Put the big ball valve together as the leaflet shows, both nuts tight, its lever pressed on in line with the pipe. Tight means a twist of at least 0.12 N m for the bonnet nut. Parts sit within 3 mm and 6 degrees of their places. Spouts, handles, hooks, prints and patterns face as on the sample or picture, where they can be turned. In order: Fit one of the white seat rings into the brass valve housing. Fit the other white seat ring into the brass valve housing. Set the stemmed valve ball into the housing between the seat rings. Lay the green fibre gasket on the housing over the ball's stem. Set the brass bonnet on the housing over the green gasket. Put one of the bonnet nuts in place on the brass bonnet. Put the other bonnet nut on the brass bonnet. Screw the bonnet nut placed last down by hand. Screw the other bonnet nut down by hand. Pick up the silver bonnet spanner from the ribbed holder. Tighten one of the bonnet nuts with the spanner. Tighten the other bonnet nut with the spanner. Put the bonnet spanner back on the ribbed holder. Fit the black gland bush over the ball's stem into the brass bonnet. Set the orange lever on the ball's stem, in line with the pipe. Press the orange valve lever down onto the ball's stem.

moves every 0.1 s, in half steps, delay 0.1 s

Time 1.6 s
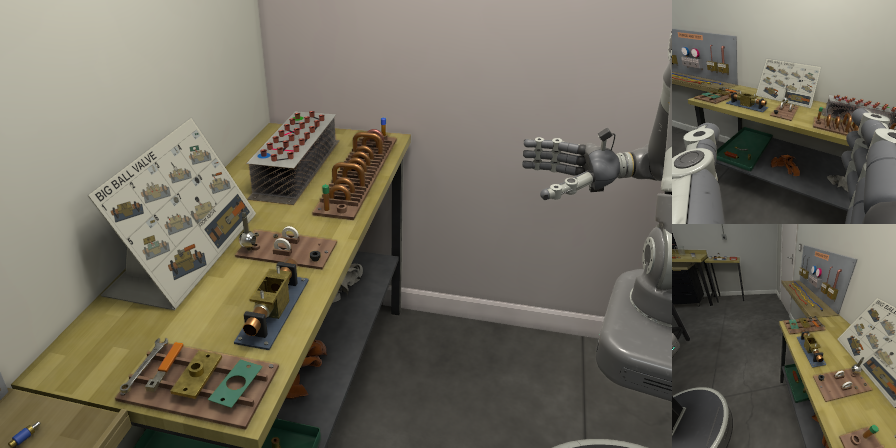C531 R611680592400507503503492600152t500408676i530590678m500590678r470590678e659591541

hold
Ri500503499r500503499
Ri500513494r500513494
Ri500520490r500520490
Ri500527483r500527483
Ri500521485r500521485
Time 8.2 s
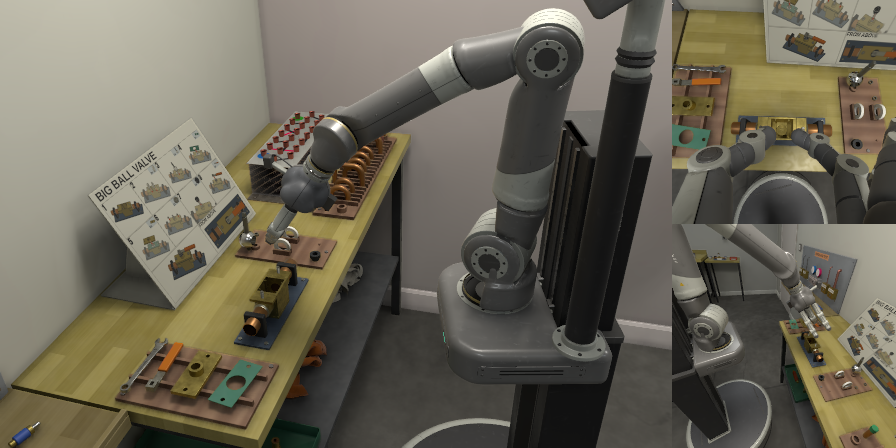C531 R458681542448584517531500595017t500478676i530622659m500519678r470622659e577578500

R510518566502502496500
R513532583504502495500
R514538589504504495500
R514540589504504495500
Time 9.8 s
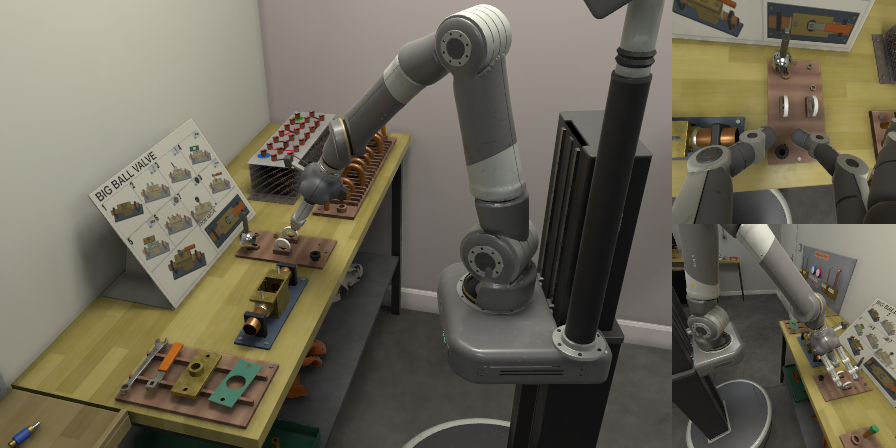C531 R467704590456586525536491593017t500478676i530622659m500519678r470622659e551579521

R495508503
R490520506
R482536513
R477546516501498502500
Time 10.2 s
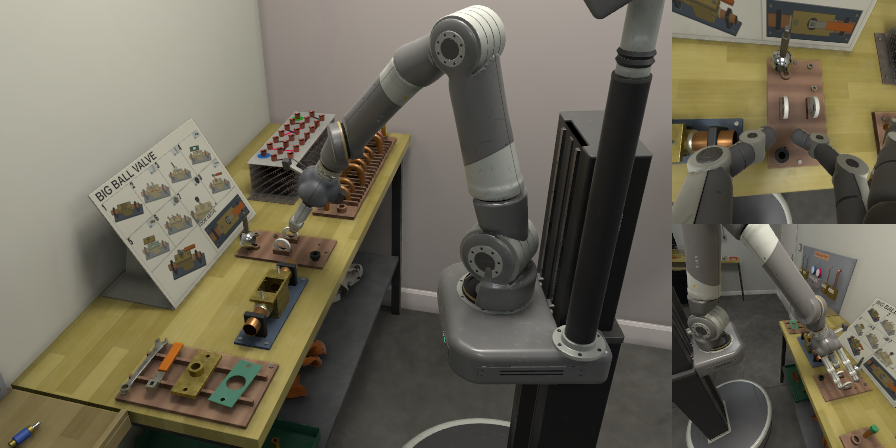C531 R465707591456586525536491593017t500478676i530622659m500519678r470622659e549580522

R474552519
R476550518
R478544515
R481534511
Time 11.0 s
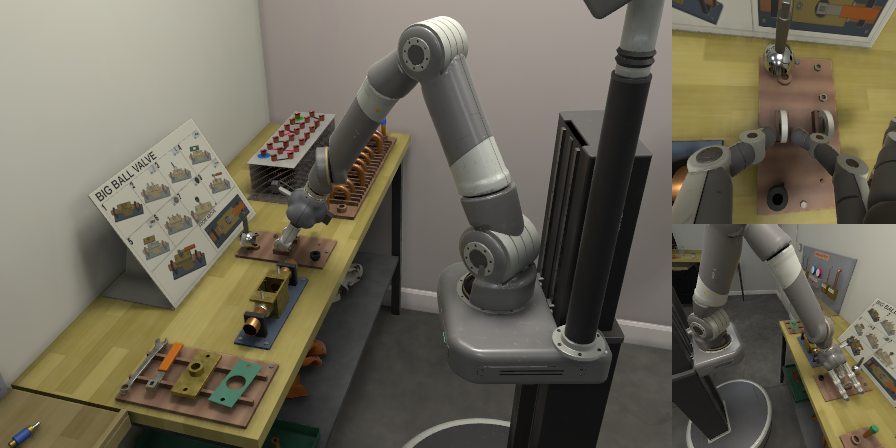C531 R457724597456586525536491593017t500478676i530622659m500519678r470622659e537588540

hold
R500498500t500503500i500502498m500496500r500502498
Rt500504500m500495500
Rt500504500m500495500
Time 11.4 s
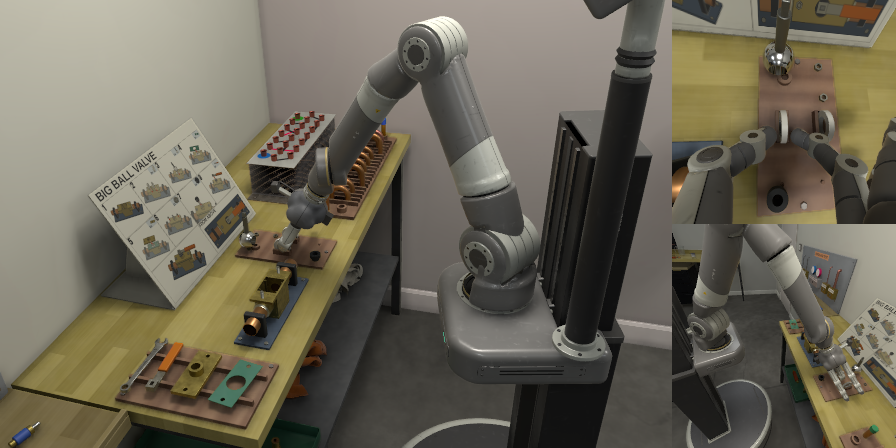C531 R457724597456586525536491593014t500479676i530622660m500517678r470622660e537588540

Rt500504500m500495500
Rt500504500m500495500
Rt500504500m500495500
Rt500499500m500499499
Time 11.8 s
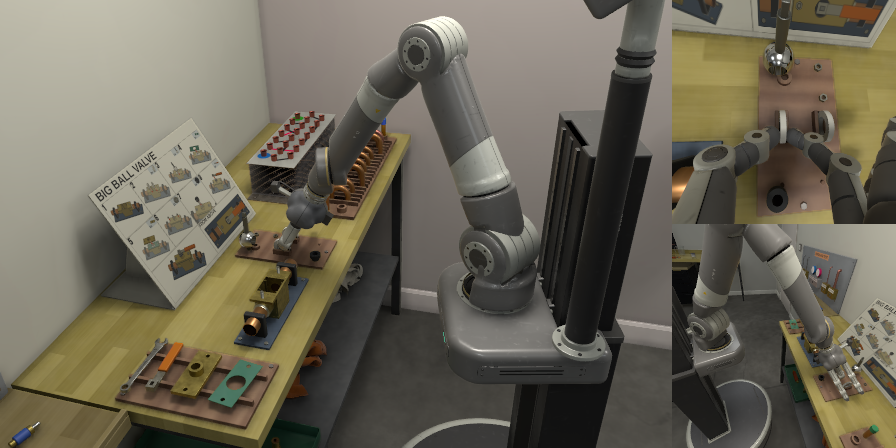C531 R457724597456586525536491593005t500484676i530621660m500512678r470621660e537588540

Rt500506497i500501499m500489495r500501499
Rt500513494i500498502m500479489r500498502
Rt500518492i500494505m500473486r500494505
R500498500i500492506r500492506
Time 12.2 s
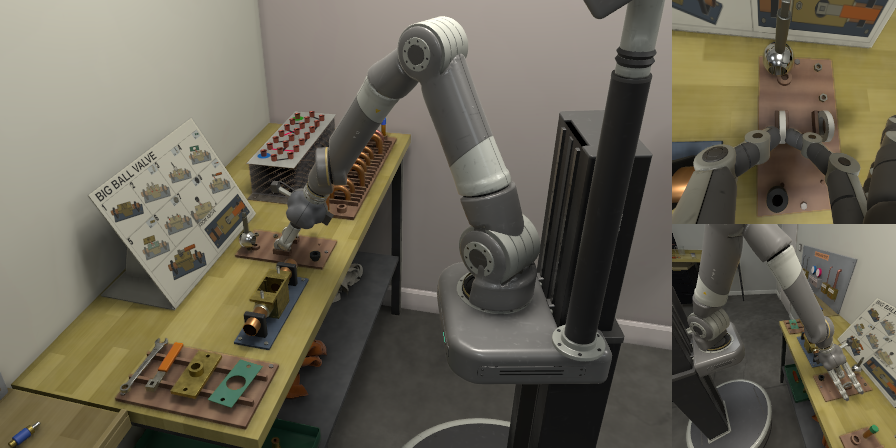C531 R457724597456586525536491593002t500485675i530619662m500510677r470619662e537588540

R500488500i500492506r500492506
R500472500i500494504r500494504
R502454499i500494504r500494504
R501440495i500494504r500494504
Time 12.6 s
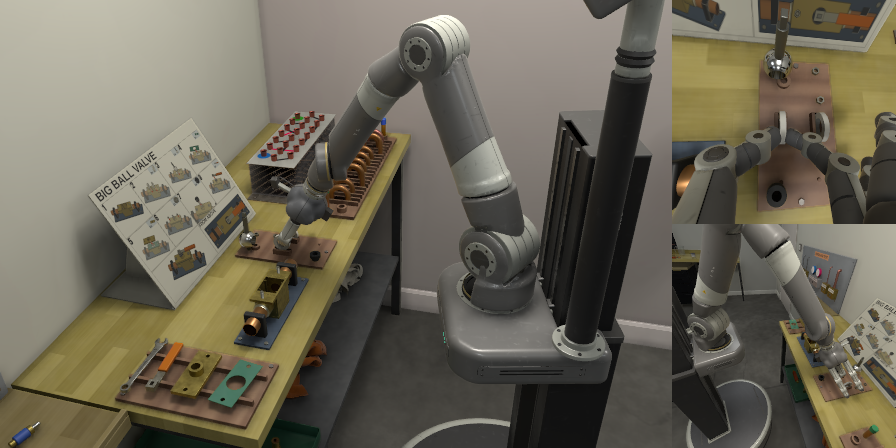C531 R457719597455586525536491593001t500485675i530610668m500510677r470610668e538587537

R498434473i500494504r500494504
R497436446
R498454420
R498472404e544484452
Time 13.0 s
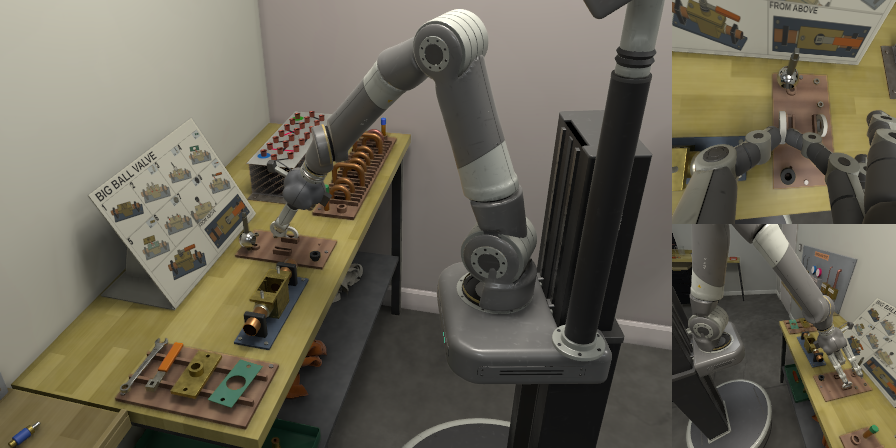C531 R457705589455586526536491593001t500485675i530604673m500510677r470604673e542582524

R496484401
R495486404
R494486402
R495484404
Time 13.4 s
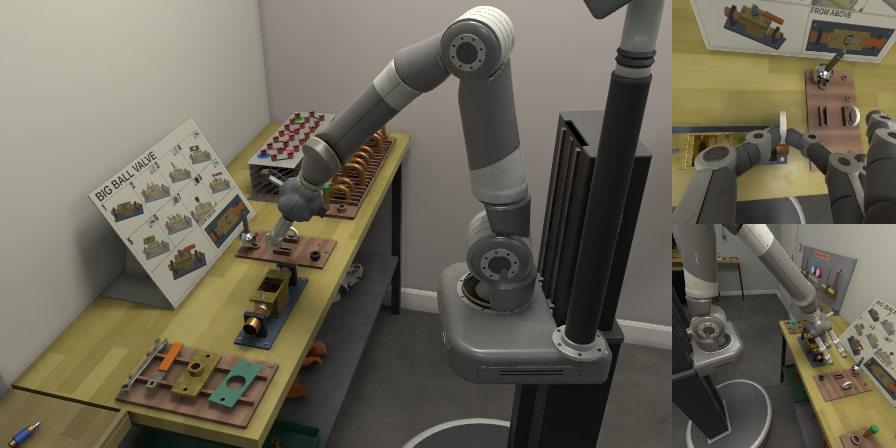C531 R456701567455586526536491593001t500485675i530604673m500510677r470604673e552579514

R496486401
R498490400499500498500
R497504410
R497524423
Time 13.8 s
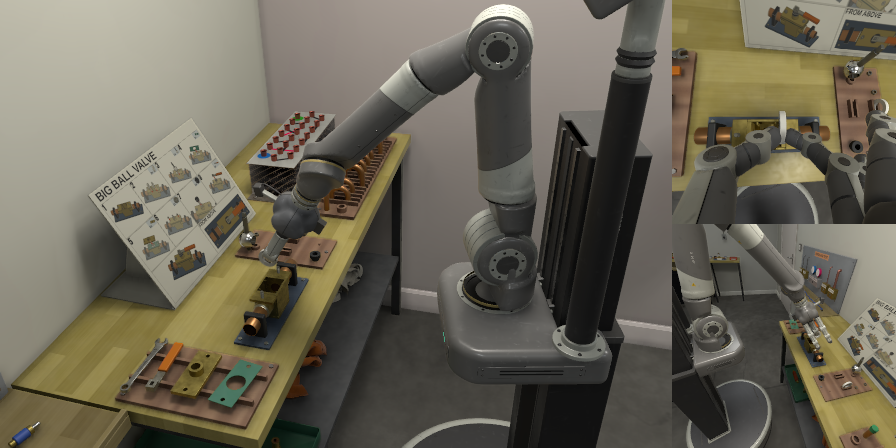C531 R455699545456586526535490593001t500485675i530604673m500510677r470604673e560577510

R497532451
R498530480
R501520497
hold
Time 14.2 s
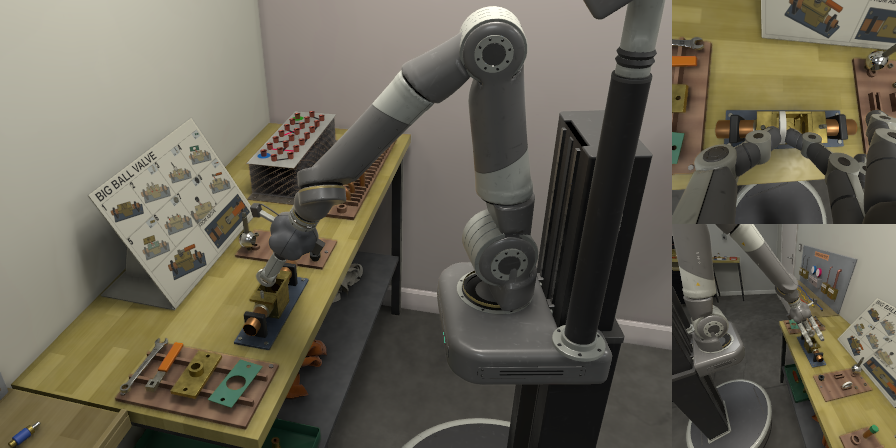C531 R454705536456586526535490593001t500485675i530604673m500510677r470604673e556578509

hold
hold
hold
R500500500
R500502500500498500500
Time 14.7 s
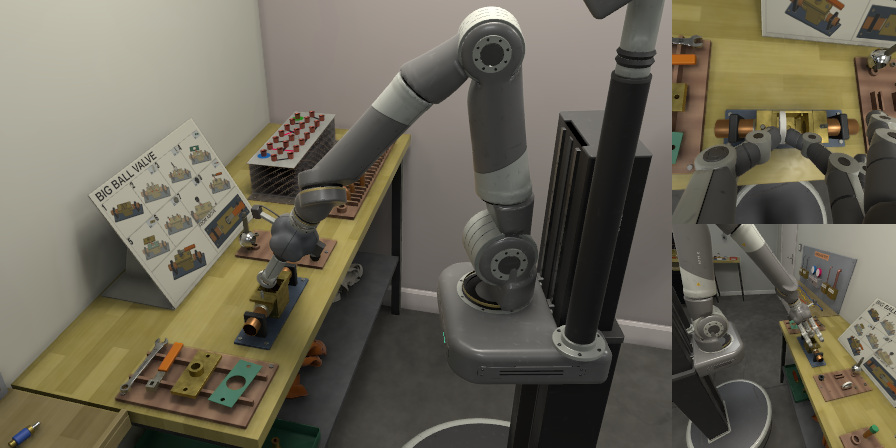C531 R454705536456586525535491593001t500485675i530604673m500510677r470604673e556578509

R499508503500496500500
R498512504
R499512503500498500500
R500510500
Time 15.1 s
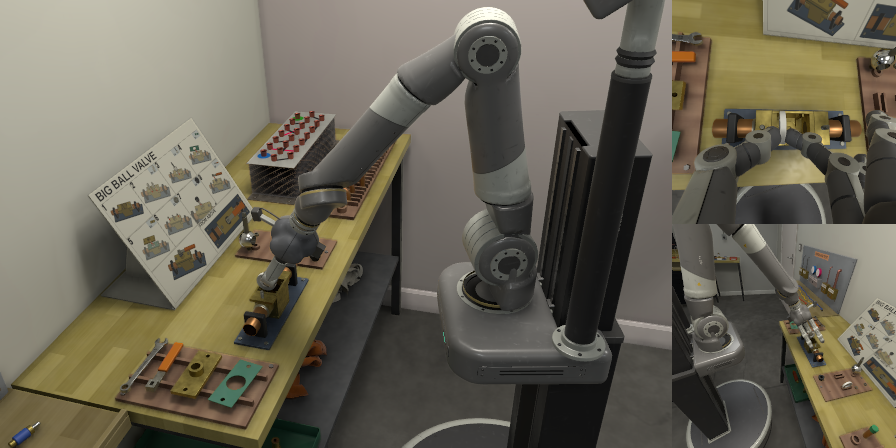C531 R454707537456586524534491594001t500485675i530604673m500510677r470604673e554578509

R499508498
R498506497
R498504497
R501504497
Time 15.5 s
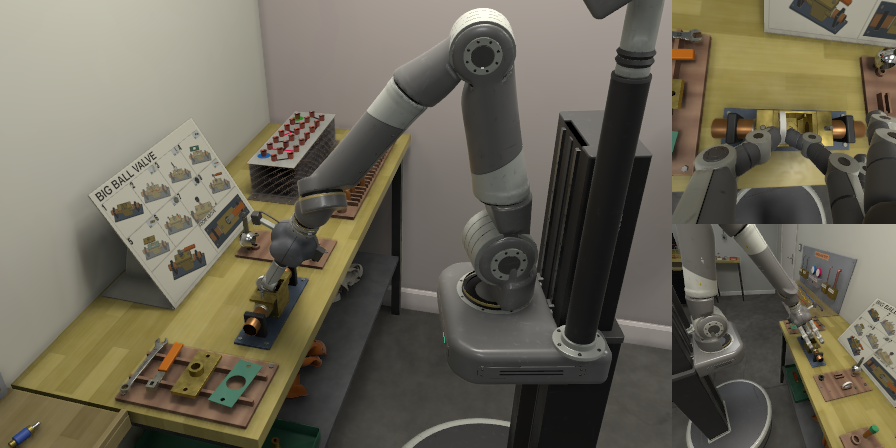C531 R454709536456586524533491594001t500485675i530604673m500510677r470604673e552578508

R500506500
R500508500
R500510500
R502508499
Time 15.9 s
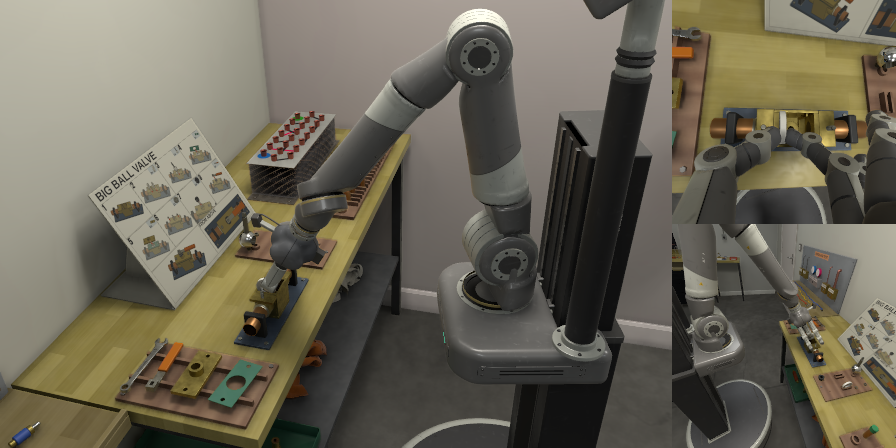C531 R454710536455586524533491594001t500485675i530604673m500510677r470604673e551579508

R500506500
hold
R500500500
hold
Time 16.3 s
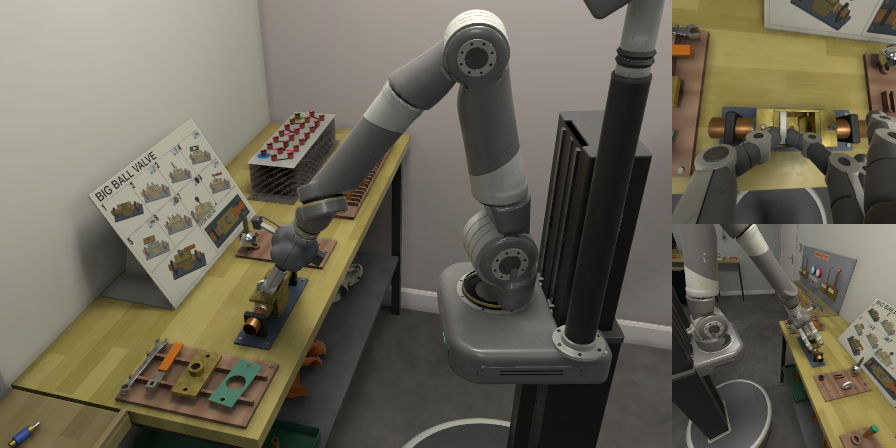C531 R454711536455586524533491594001t500485675i530604673m500510677r470604673e550579508

Rt500510496m500484493
R500498500t500502499m500497499
R500496500t500499500m500501500
Rt500497500m500502500
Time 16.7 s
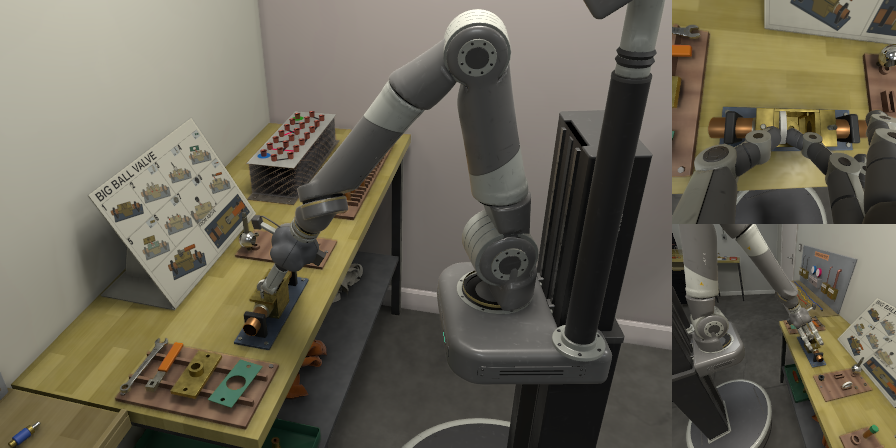C531 R454711536455586524533491594003t500485675i530604673m500511678r470604673e550579508

R500496500t500497500m500502499
R498486501498500504500
R497480502496498505500
R495482503493496504500i500509494m500503500r500509494
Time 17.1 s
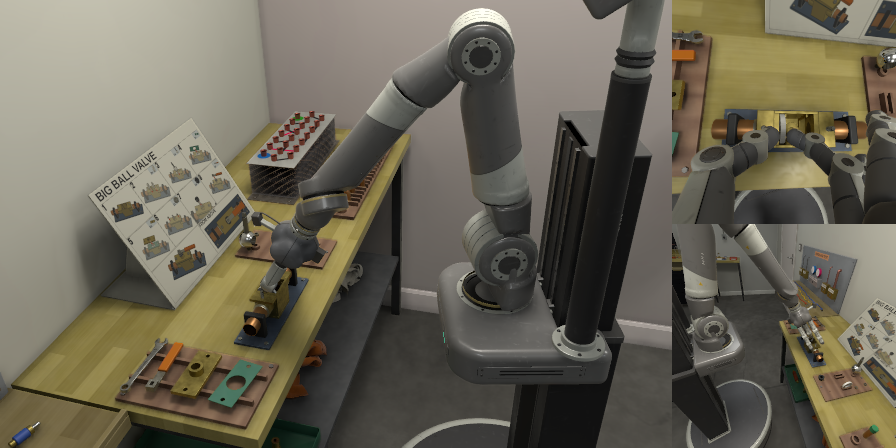C531 R453709536454586523533492594008t500482675i530604673m500513677r470604673e552578508

R492488502491494505500i500511492m500503501r500511492
R492490502491494505500i500511492r500511492
R493490504494496506500t500499501i500511491r500511491
R495494503i500510492r500510492
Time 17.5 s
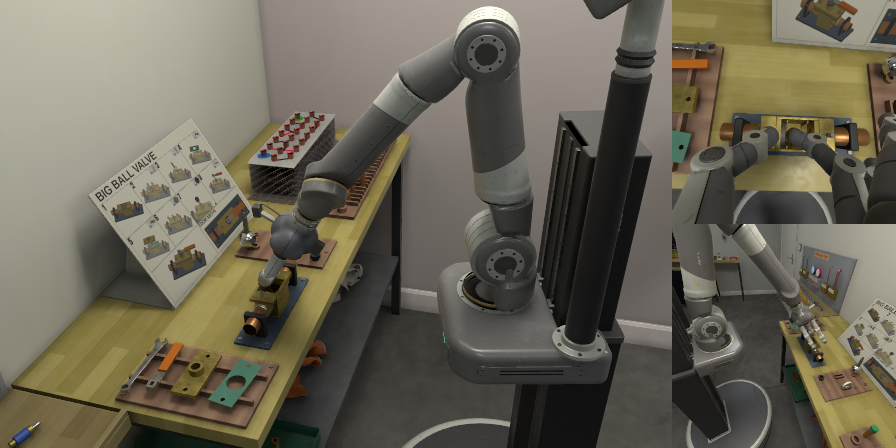C531 R452706537450585517530499595011t500482675i530615665m500516678r470615665e555578510

Ri500508493m500501500r500508494
hold
hold
R500498500t500505500m500496500r500501499
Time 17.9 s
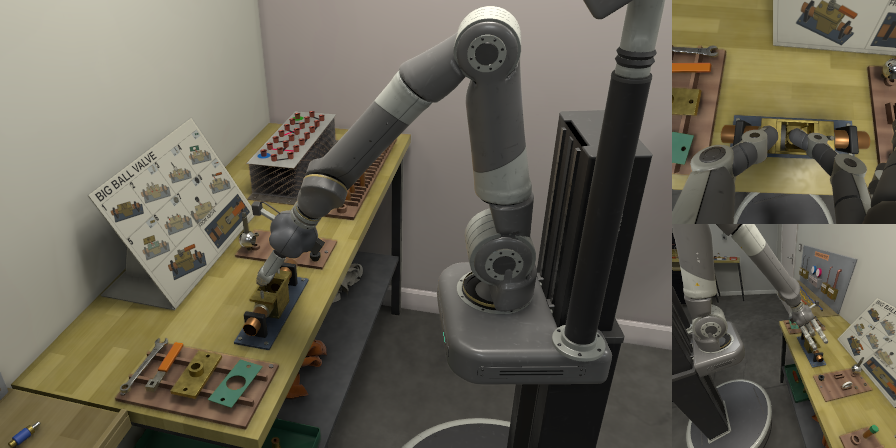C531 R451706537449585516529500596013t500481676i530624657m500517678r470624658e555578510

R500496500
R500504500t500506500m500495500r500502498
R500514500t500506500m500495500
R500520500t500505500m500495500
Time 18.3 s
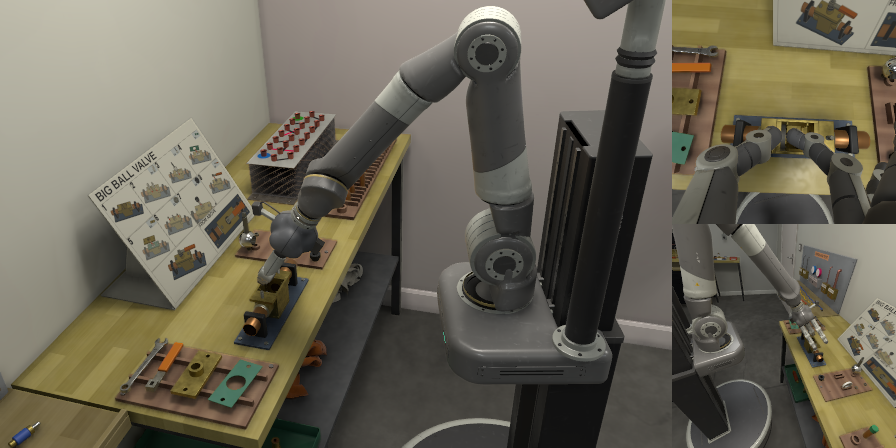C531 R451706537449585516529500596003t500486676i530624657m500512678r470623659e555578510

R502520499t500505500m500495500
R502518499t500504498i500500501m500495498r500502498
R500514500t500513494i500496503m500481491r500499501
Rt500509496i500493506m500488494r500490508
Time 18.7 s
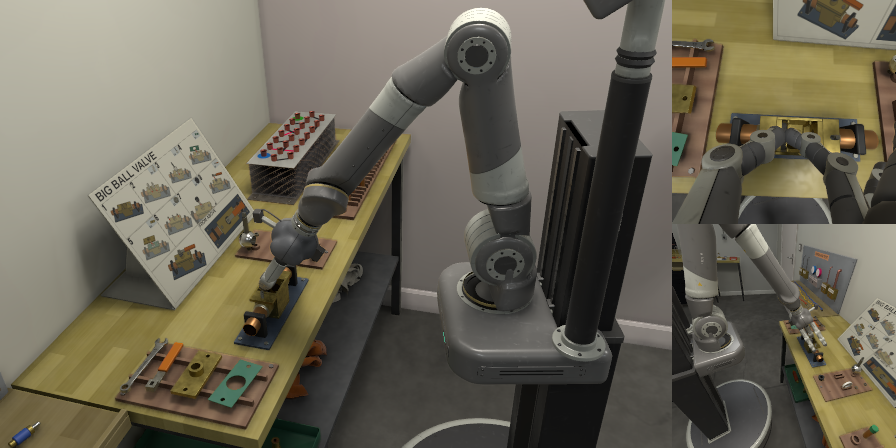C531 R451710537449585516529500596000t500490676i530624657m500509678r470622659e551579510

R501502502t500503499i500492506m500495498r500489508
Ri500492506m500496499r500494505
Rt500502499i500492506m500496499r500498501
Rm500496498r500499500
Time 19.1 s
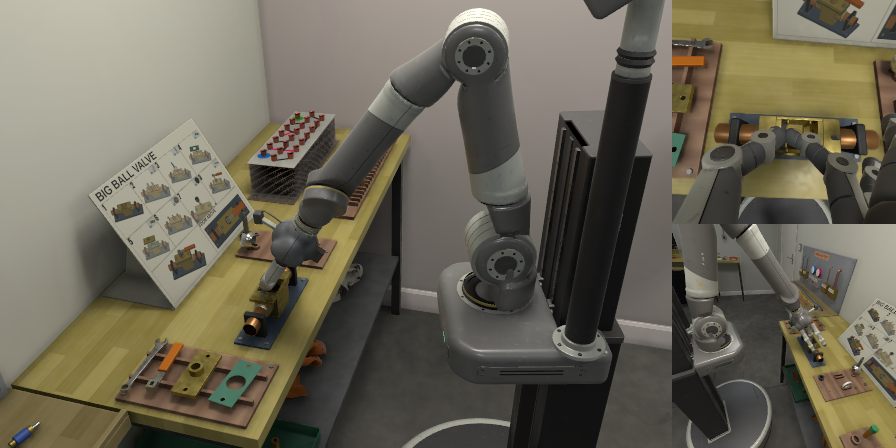C531 R451711537449585516529500596000t500490676i530615665m500509678r470613667e550579510

R500496500i500496503r500500499
R500492500r500498501
R500486500
R501482502
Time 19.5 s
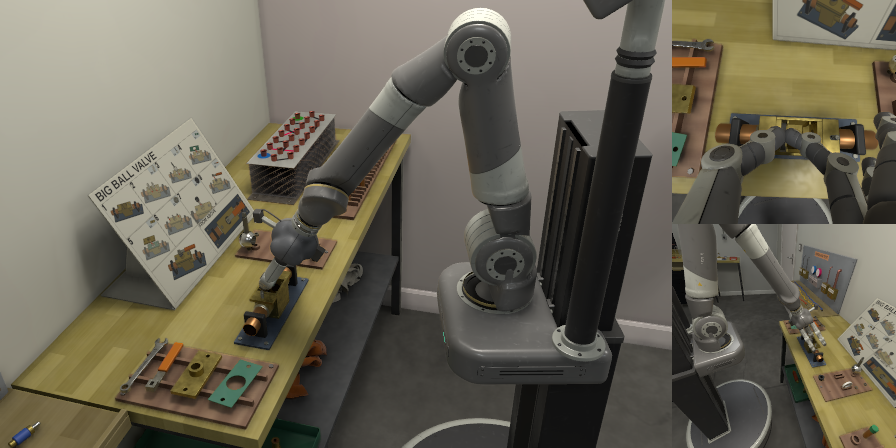C531 R451710537449585516529500596000t500490676i530610668m500509678r470611667e551579510

R501488506495498496500i500501500
R501498509492496493500t500502499
R499502510490496494500m500497499
R498498508490496494500i500502498r500501500
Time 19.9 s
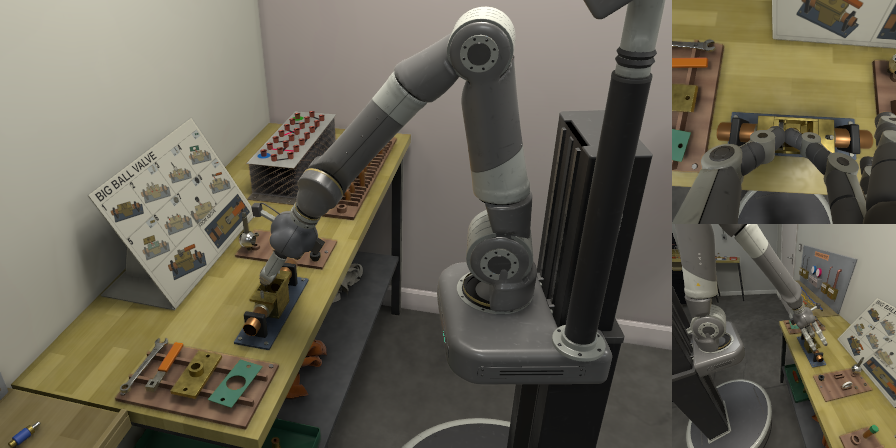C531 R452708539452587512528503596000t500490676i530611668m500509678r470610668e553578511

R500498507492496493500i500503498e494502517
R499500510492496493500i500502499
R502502511491496492500r500500499
R500506504i500502498r500501499
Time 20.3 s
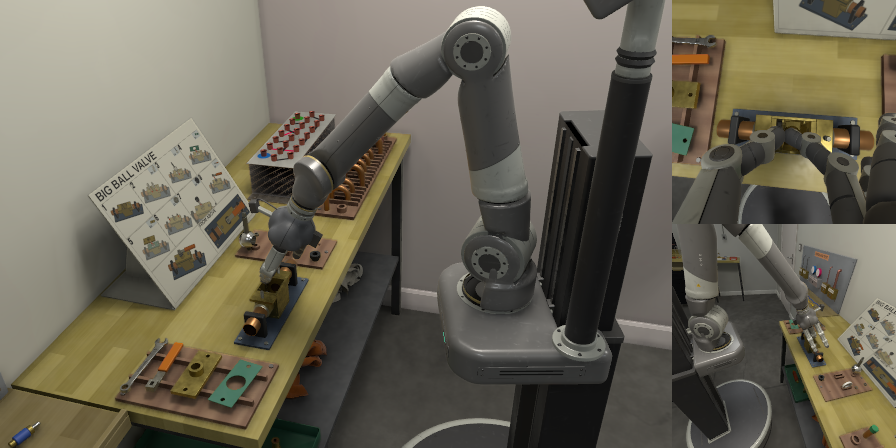C531 R452708540456590504526508596000t500490676i530614666m500510678r470611668e551579514

R500512500497498499500r500500499
R500516500
R501520502i500498501r500499500
R500524500i500496503
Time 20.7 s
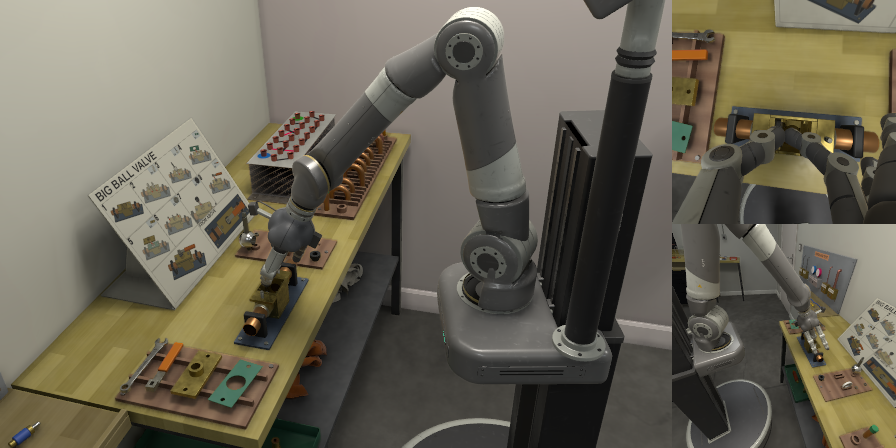C531 R452711541457590502525510596000t500490676i530615665m500510678r470610667e549579516

R500524500i500495503
R500524500i500497502
R500528500r500500501
Rt500501499
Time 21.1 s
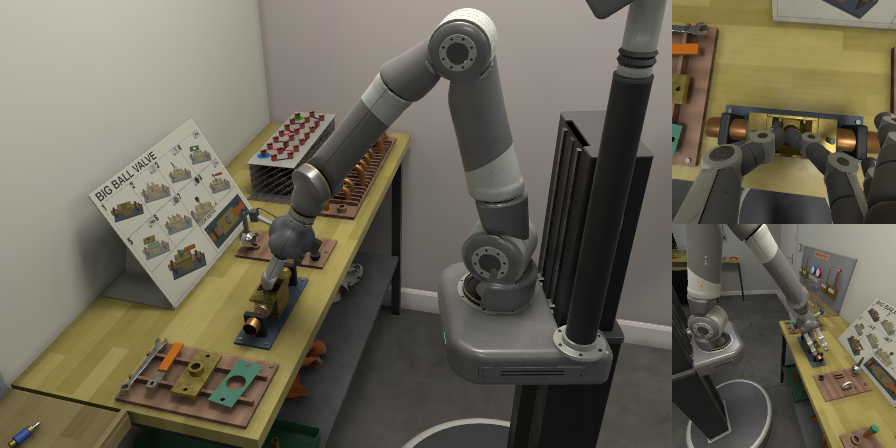C531 R452714541457590505525506597000t500490676i530610668m500510678r470610667e546580517

R497520499t500505497i500501499m500489495r500500501
Rt500515492i500499500m500474485r500496503
Rt500522486i500495503m500462474r500493505
Rt500519488i500492505m500466478r500492505
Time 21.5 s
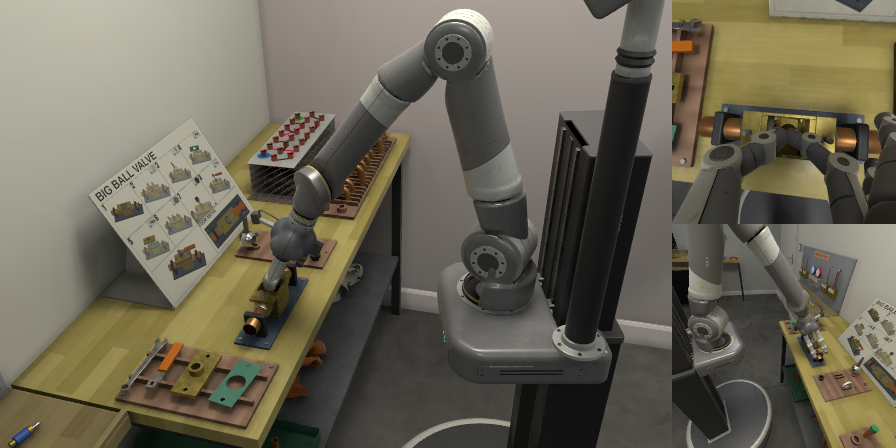C531 R452716542457590503525509596000t500493673i530610668m500509677r470614666e545580519

Rt500512492i500492505m500475485
R495500496t500509494i500494503m500479488r500494504
R495490496t500501497i500504498m500489493r500498501
R495472496t500488501i500515490m500506500r500505496
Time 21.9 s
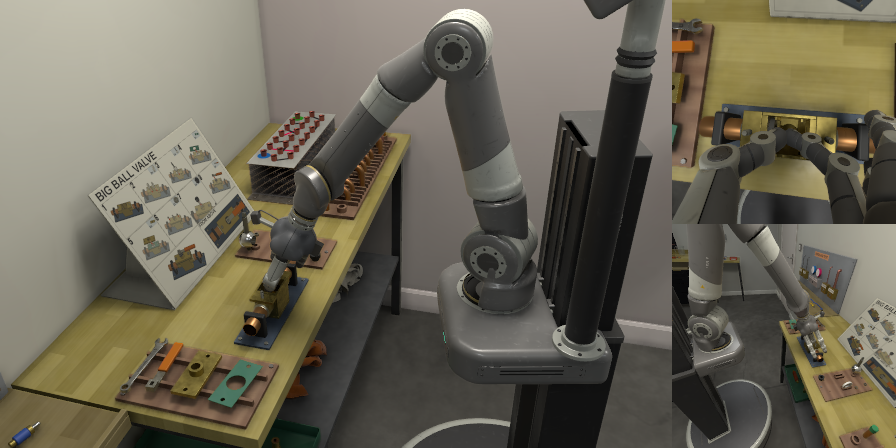C531 R452716542457590503525509596000t500492672i530601673m500509676r470614666e545581519

R496442498t500481502i500519487m500517503r500505496
R502426511501500502500t500483503i500517487m500518504r500506495
R511446547504502500500t500490502i500509493m500511502r500508494
R517474582507502500500t500497501i500505496m500502500
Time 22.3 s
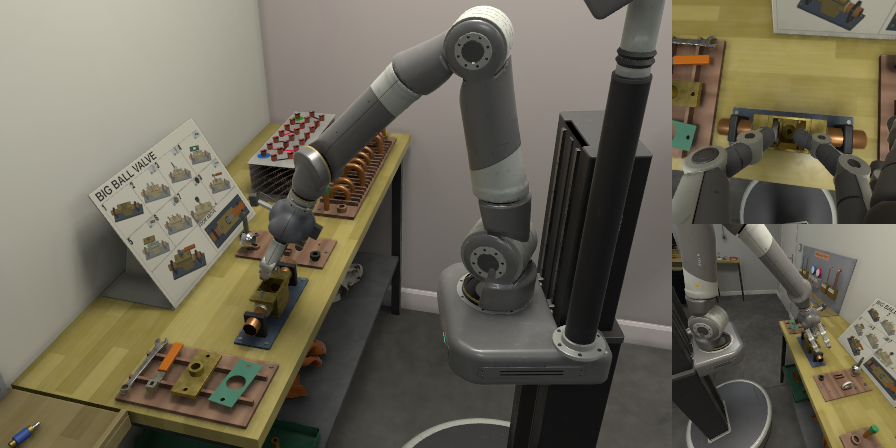C531 R453704543456590503525509596025t500475674i530622659m500523679r470620661e552579515

R519496597508504502500t500501501
R523508600508504502500m500498500
R523512600510504501500t500502500m500498500
R523514600510506501500t500502500m500498500
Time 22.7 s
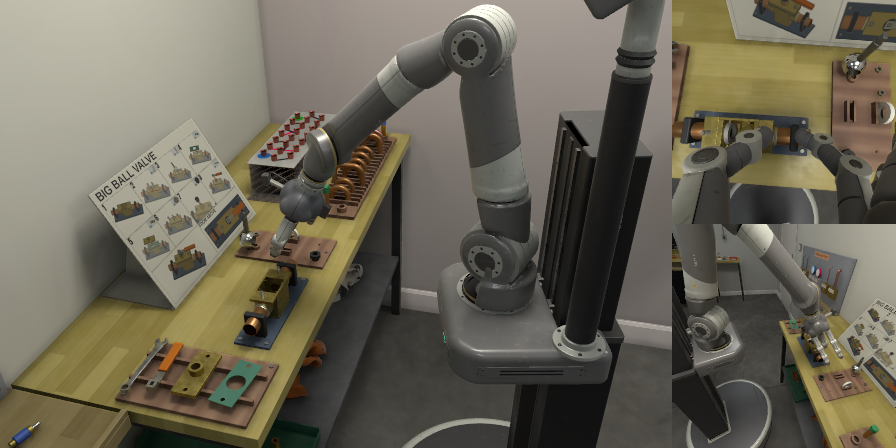C531 R457703565456589510528503596026t500474675i530625657m500523679r470625657e553579517

R523512600510506501500t500502500m500498500
R524512599509506499500
R523512600510506501500
R522514595510504501500t500501501m500499500
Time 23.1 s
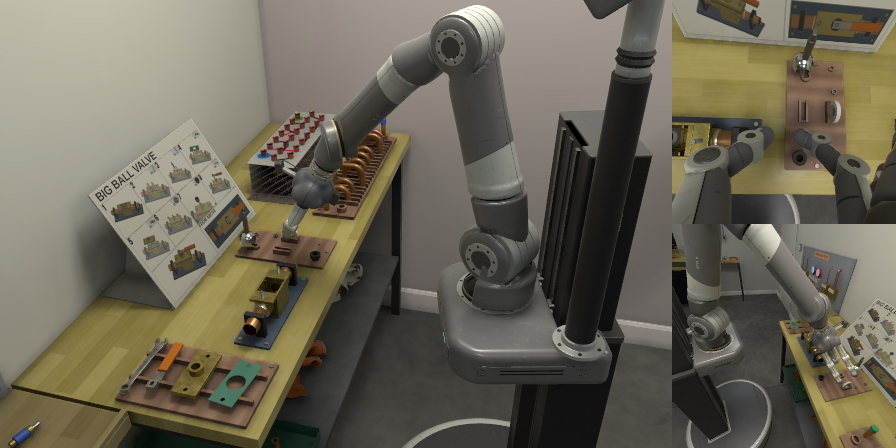C531 R463706587456588517532497595022t500476675i530625657m500521678r470625657e549580524

R521516589510504501500
R517518578508504502500t500502500m500498499
R513520550505504501500m500499500
R507518524m500499500
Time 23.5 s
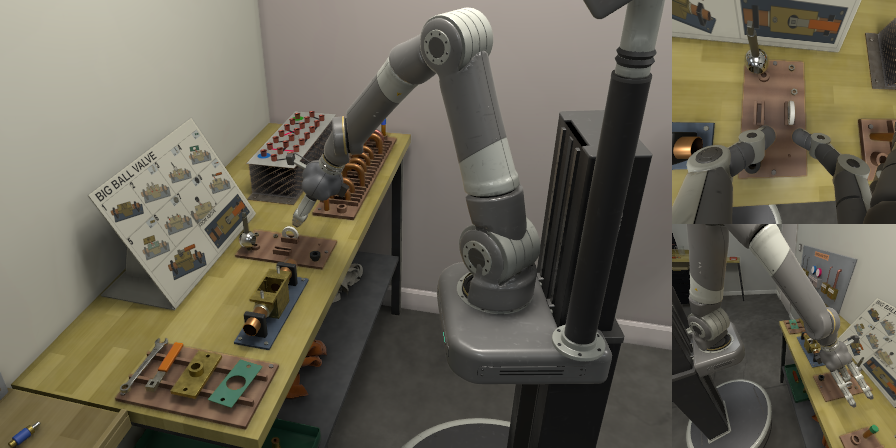C531 R467710606455586524534492594019t500477676i530625657m500520678r470625657e547583534

R501510506
R500502500502500499500
hold
hold
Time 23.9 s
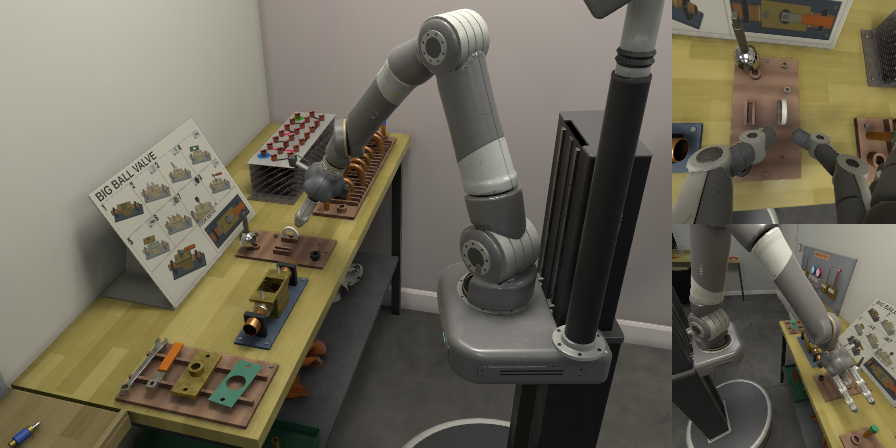C531 R468712608456586525535491593018t500478676i530625657m500520678r470625657e546584537

R495508503
R490518506
R484530509
R481538511
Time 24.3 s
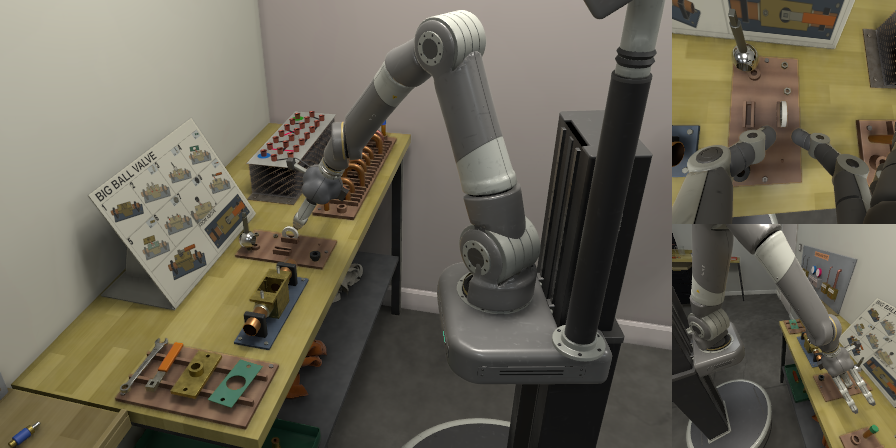C531 R466715609456586525534491593018t500478676i530625657m500520678r470625657e544585538

R481536511
R483530510
R488522507501502502500
R490516503
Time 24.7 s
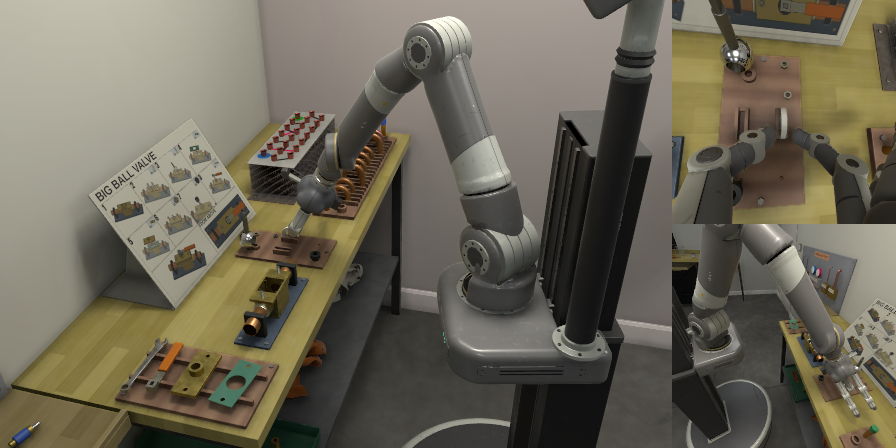C531 R462722611456586525535491593018t500478676i530625657m500520678r470625657e540589546

hold
R500502500
hold
hold
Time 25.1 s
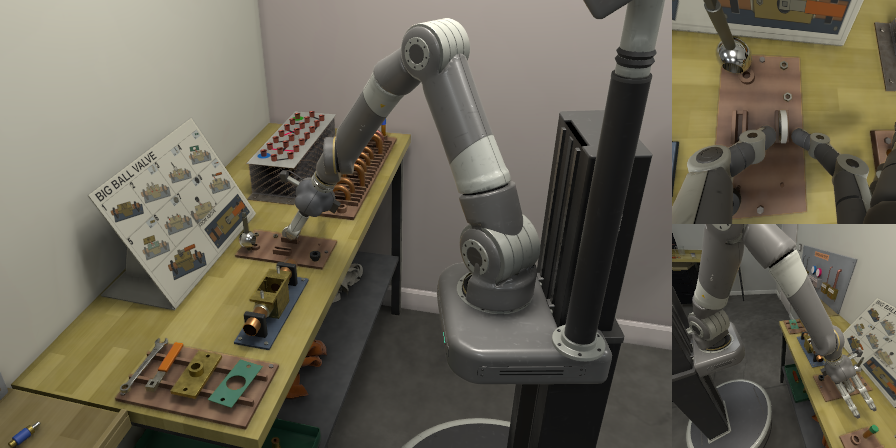C531 R462724611456586525535491593018t500478676i530625657m500520678r470625657e539591548

Rt500504500m500495500
Rt500505500
Rm500494500
Rt500505500m500494500
Rt500505500m500494500
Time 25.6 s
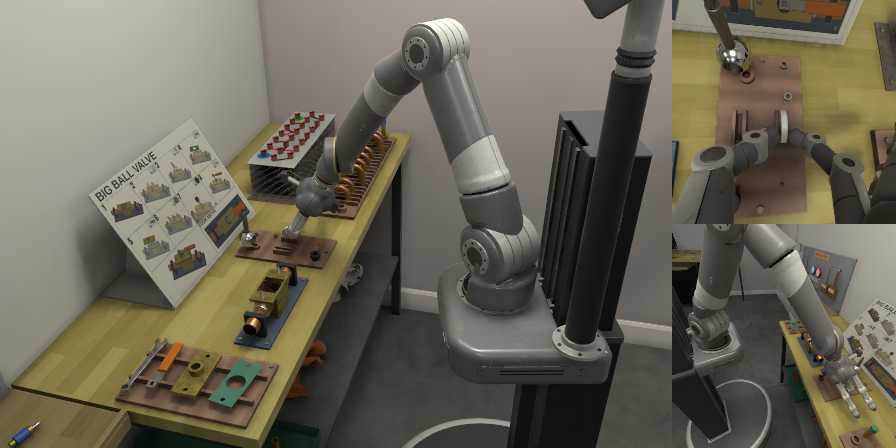C531 R462724611456586525535491593010t500482676i530625657m500515678r470625657e540591548

Rt500505500m500494500
Rt500503499i500499501m500493497r500499500
Rt500509495i500494505m500483491r500496503
Rt500516492i500493506m500473485r500493506
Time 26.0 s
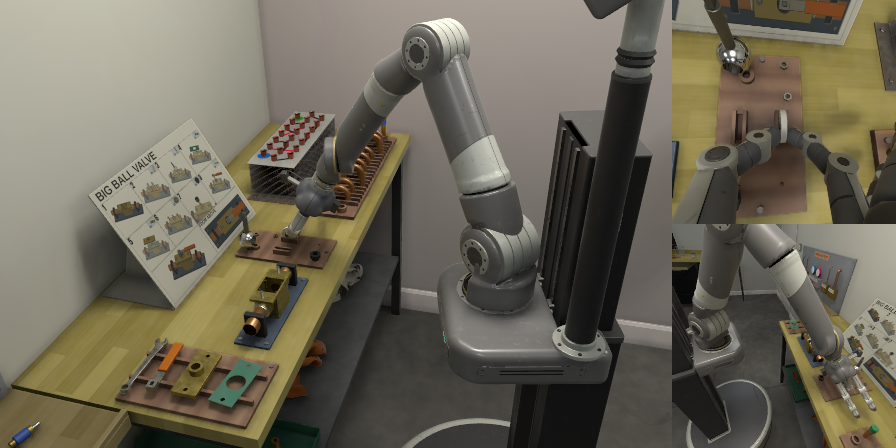C531 R462724611456586525535491593004t500485676i530625657m500512679r470624658e540591548

Rt500518491i500492506m500473485r500493505
R500498500t500518491i500492506m500473485r500494504
R500488500t500518492i500492506r500496503
R500474500i500492505r500499500
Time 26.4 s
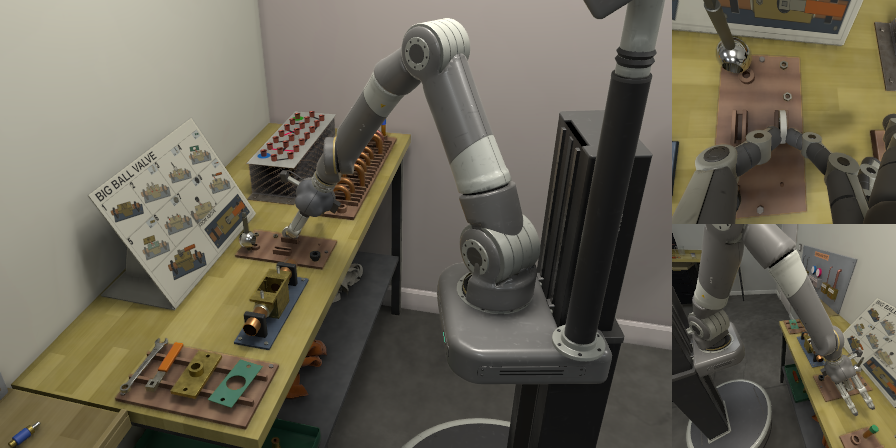C531 R462724611456586525535491593001t500486675i530616664m500510678r470610669e540591548

R499456498i500492505m500472485r500501499
R499444491i500492505e513478458
R498446460i500492505r500503498
R498454428i500492505
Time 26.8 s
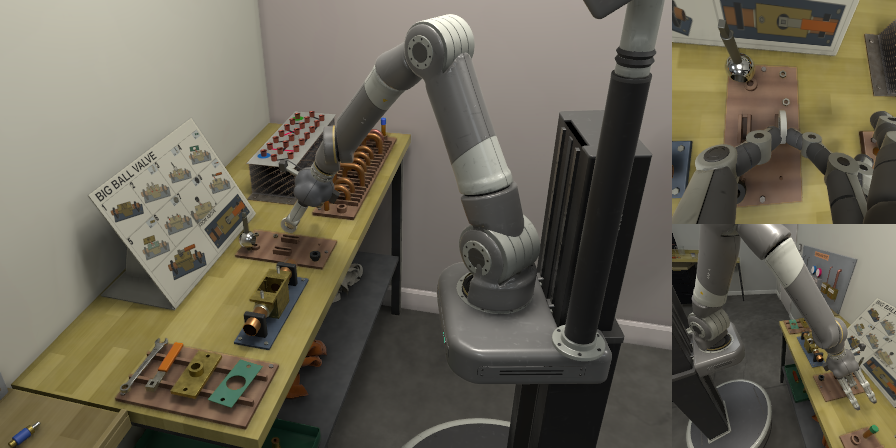C531 R461715611455586525535491593001t500486675i530606671m500510678r470604673e541587541

R494462409
R495466406
R496466408
R495466406
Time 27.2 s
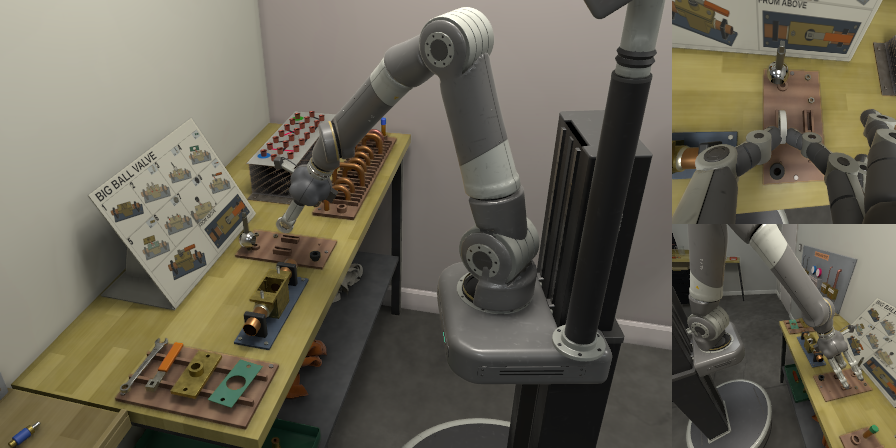C531 R460706593455586526536491593001t500486675i530598675m500510678r470605672e546581525

R495468406
R494468409
R494466409
R495470406499500498500
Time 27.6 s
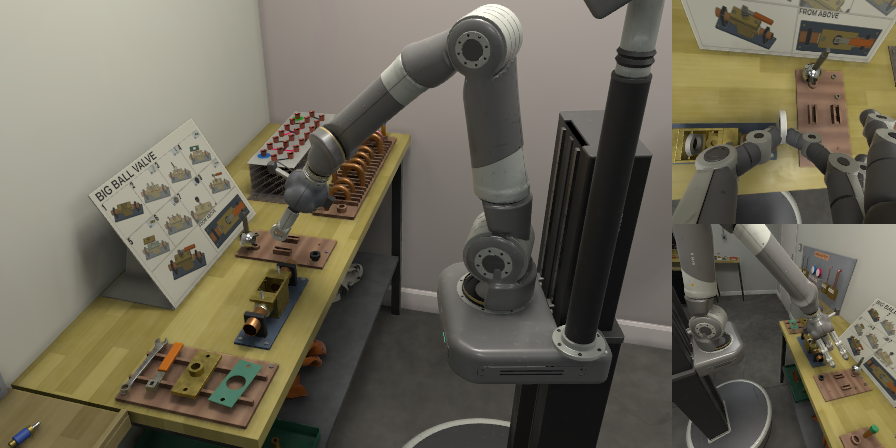C531 R459698572455586526535490593001t500486675i530598676m500510678r470605672e556578514

R494482405
R495502411
R495534436
R498558464
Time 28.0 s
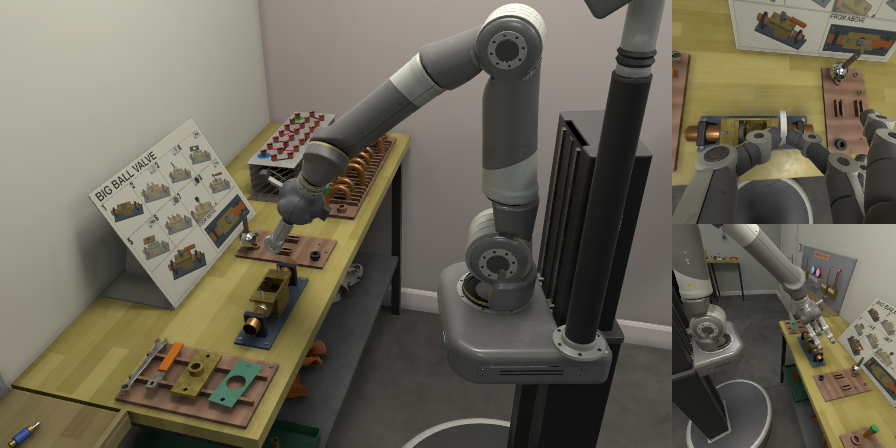C531 R458694551456586526535490593001t500486675i530598676m500510678r470605672e564577509

R499554487
R500534496
R502516499
hold
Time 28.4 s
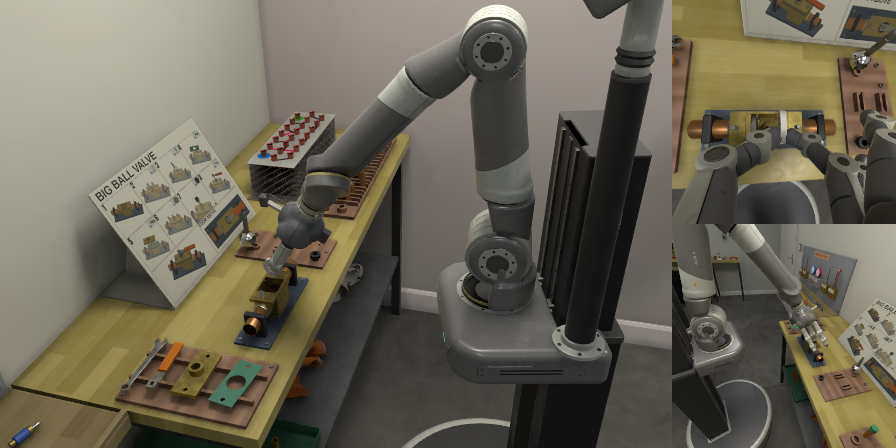C531 R457705546456586526535490593001t500486675i530598676m500510678r470605672e557578510

hold
hold
R498506501498502501500
R498512501
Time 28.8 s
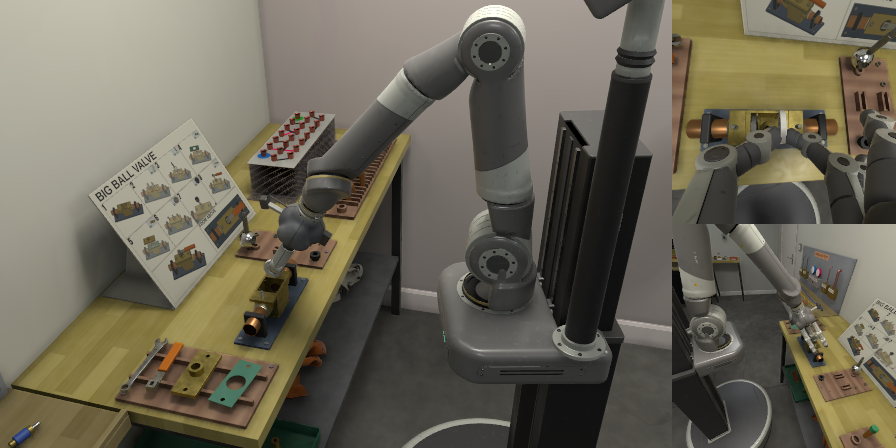C531 R457705546456586525535491593001t500486675i530598676m500510678r470605672e557578510

R499512503500502500500
R501510502
R501508502
R500506504
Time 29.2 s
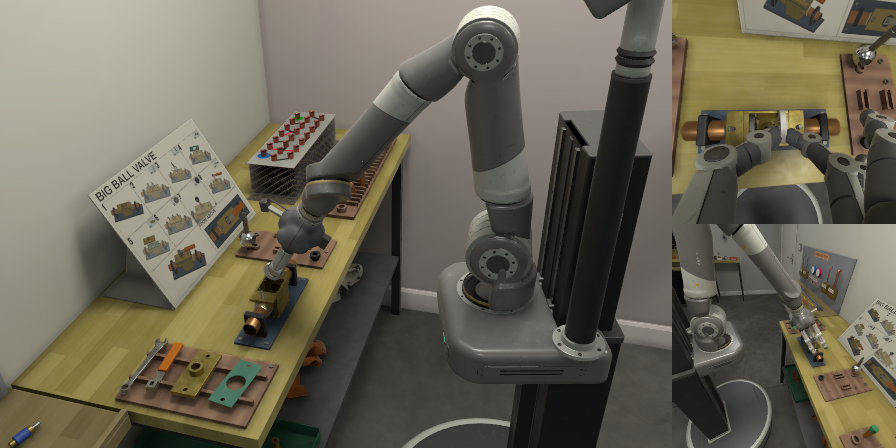C531 R457708547456586526537491593001t500486675i530598676m500510678r470605672e554578511

R500504504
R501504502
R500506500
R500508500
